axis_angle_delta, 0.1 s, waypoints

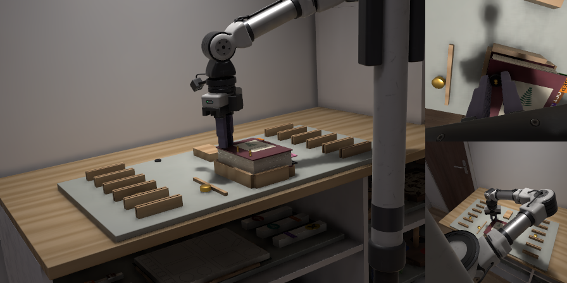R 585 317 95, 0 0 -100, 74 -67 0, 16. Base. Camera -604 544 418, 95 -16 -26, -18 -98 -8

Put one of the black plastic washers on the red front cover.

position: 0.0 0.0 -0.3; rotation: -0.01 0.25 -0.97 0.5; gripper: 0.0
base: 0.0 0.0 0.0
